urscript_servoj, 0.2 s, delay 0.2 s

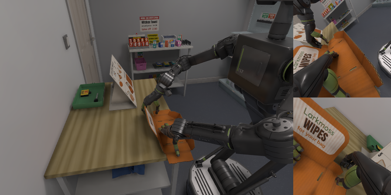R joints 53 37 -68 99 34 -75 60, 523 -146 852, -9 0 -100, 100 -1 -9, 41, tips 15 19 125, 21 75 126, 4 74 126, -12 75 122, -27 77 109. L joints 76 35 -106 85 113 -38 -55, 462 70 817, 0 -1 -100, -3 100 -1, 96, tips 15 35 107, 21 -127 109, 5 -130 107, -13 -129 106, -30 -124 85. Torso joints 446. Base. Camera 665 614 1433, -12 -84 -52, -99 16 -2
servoj([0.9275, 0.6393, -1.1800, 1.7294, 0.5990, -1.3175, 1.0386]) # right
rq_move(147) # right
set_thumb([0.015, 0.019, 0.125]) # right
set_index([0.021, 0.075, 0.126]) # right
set_middle([0.004, 0.074, 0.126]) # right
set_ring([-0.012, 0.075, 0.122]) # right
set_little([-0.027, 0.077, 0.109]) # right
servoj([1.3284, 0.6022, -1.8439, 1.4908, 1.9650, -0.6595, -0.9560]) # left
rq_move(0) # left
set_thumb([0.015, 0.035, 0.107]) # left
set_index([0.021, -0.127, 0.109]) # left
set_middle([0.005, -0.130, 0.107]) # left
set_ring([-0.013, -0.129, 0.106]) # left
set_little([-0.030, -0.124, 0.085]) # left
set_torso([0.446])
set_base([0.000, 0.000, 0.0000])

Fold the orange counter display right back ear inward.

servoj([0.8583, 0.7008, -1.2159, 1.9017, 0.4798, -1.3366, 1.1640]) # right
set_middle([0.004, 0.075, 0.126]) # right
set_ring([-0.013, 0.075, 0.122]) # right
set_little([-0.028, 0.077, 0.110]) # right
servoj([1.3099, 0.5884, -1.8568, 1.4671, 1.9566, -0.6564, -0.9625]) # left
set_thumb([0.015, 0.026, 0.113]) # left
set_index([0.021, -0.122, 0.112]) # left
set_middle([0.004, -0.127, 0.110]) # left
set_ring([-0.013, -0.129, 0.107]) # left
set_little([-0.030, -0.123, 0.085]) # left
